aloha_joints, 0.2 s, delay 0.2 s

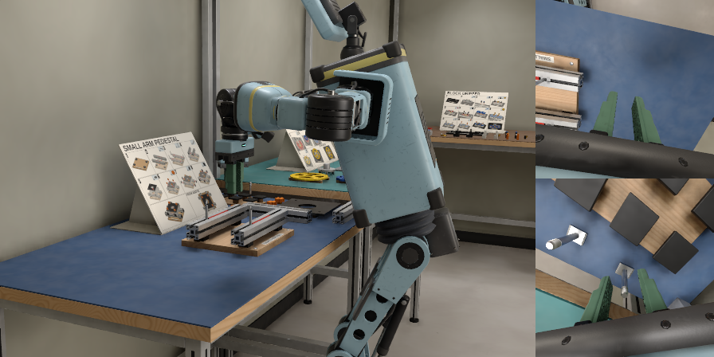R joints 99 46 -106 52 -81 68 -117, 577 -477 41, 0 -1 -100, 85 53 0, 36. L joints 114 94 -92 134 92 -92 26, 302 414 212, 0 0 -100, 23 97 0, 22. Torso joints 468. Base. Camera -167 1977 525, 24 -96 -17, -97 -24 1
[1.986, 1.645, -1.613, 2.333, 1.602, -1.614, 0.453, 0.20, 1.735, 0.803, -1.859, 0.907, -1.411, 1.187, -2.039, 0.32, 0.468, 0.000, 0.000, 0.000]

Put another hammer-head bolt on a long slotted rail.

[1.985, 1.646, -1.613, 2.333, 1.602, -1.614, 0.453, 0.20, 1.735, 0.802, -1.858, 0.905, -1.411, 1.187, -2.040, 0.00, 0.468, 0.000, 0.000, 0.000]
